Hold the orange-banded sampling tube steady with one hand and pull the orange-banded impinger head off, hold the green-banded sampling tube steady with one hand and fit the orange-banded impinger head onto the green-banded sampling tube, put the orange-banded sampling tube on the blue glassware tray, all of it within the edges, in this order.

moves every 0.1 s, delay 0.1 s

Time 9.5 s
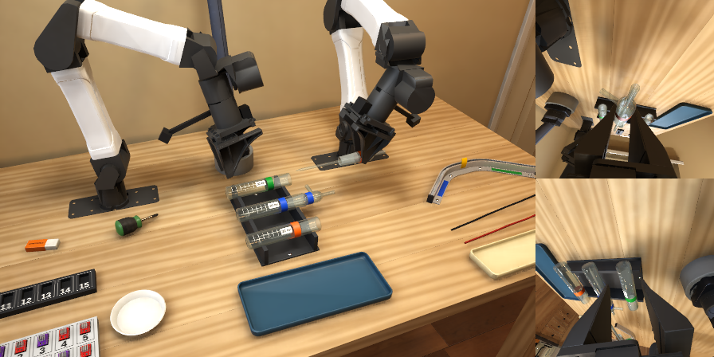C537 R477633434531594485462527588050 L548632444447583482542507409025

R504524494
R504524495500500499497
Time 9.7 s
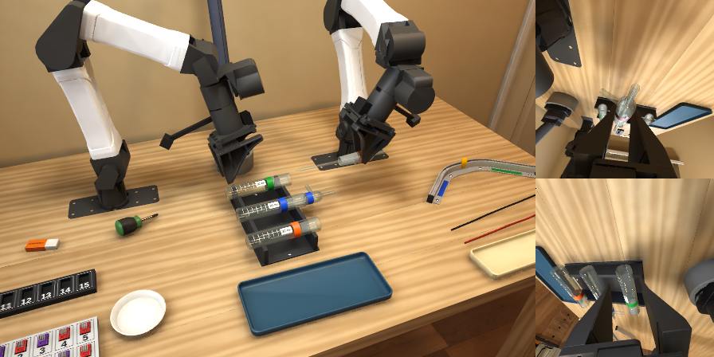C537 R478639432531594484463527589047 L548632444447583482542507409025

R503522495
R502519496
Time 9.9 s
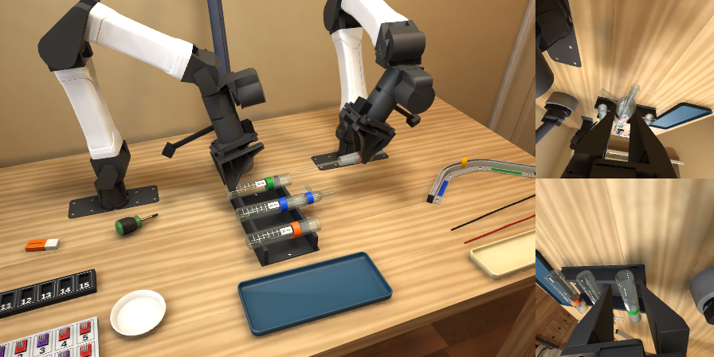C537 R479642432532594484463528589044 L548632444447583482542507409025

R501512497
hold
